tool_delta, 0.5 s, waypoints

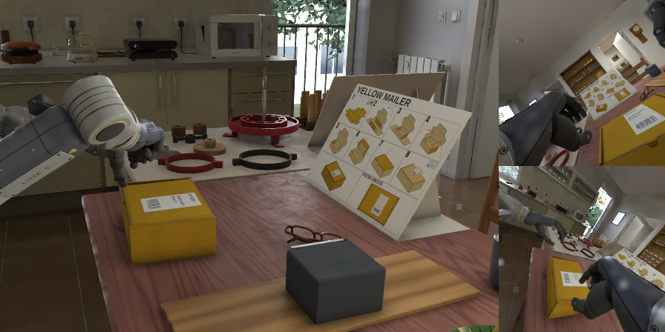R -200 272 846, -10 91 41, 21 -39 90, 18, tips 15 24 124, 15 70 126, 6 44 74, -10 40 66, -22 39 60. L -292 288 1078, 71 67 23, -64 74 -21, 27, tips 15 -26 125, 21 -68 125, 4 -68 126, -13 -68 122, -28 -70 109. Base. Camera 1219, 0 30 96, 100 -1 0

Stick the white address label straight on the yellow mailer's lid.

R500478473504495509512t500492500i500508500m500500499r500500500l500500500 L500500500500500500501t500500500i500500500m500500500r500499500l500501500 B500500500
